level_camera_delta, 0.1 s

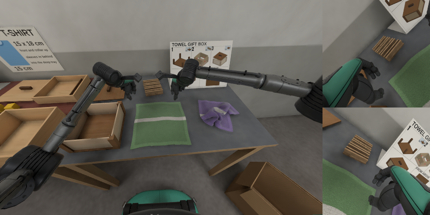R 74 384 440, -2 100 -1, -4 1 100, 32, tips 15 24 124, 24 70 125, 7 71 125, -10 40 66, -21 39 59. L -158 384 441, 2 100 3, -10 3 -100, 32, tips 15 -23 124, 24 -71 126, 6 -70 125, -10 -40 66, -21 -39 59. Base. Head -3 40. Camera 489, 0 74 67, 100 -1 0

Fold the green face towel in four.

R517533518501498499501t500500500i500500500r500500500l501500501 L517535508498491501501t500500500i500500499m500501500r500499500l501500501 B500500500
